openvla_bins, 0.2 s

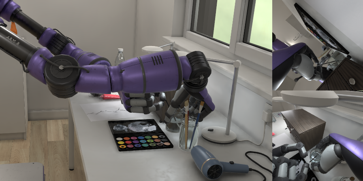R 170 117 1510, -46 74 49, 71 -1 70, 65, tips 26 36 217, 41 127 220, 11 129 219, -18 74 98, -39 73 89. L 117 43 1470, 95 4 -30, 28 -47 84, 3, tips 29 -61 196, 31 -104 199, 11 -76 129, -17 -70 116, -38 -69 103. Camera 623, 5 -95 -31

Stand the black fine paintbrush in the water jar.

128 128 128 128 128 128 77 128 128 128 128 128 128 128 128 128 128 128 128 128 128 128 100 120 135 130 130 130 4 128 128 128 128 128 128 128 128 128 128 128 128 128 129 129
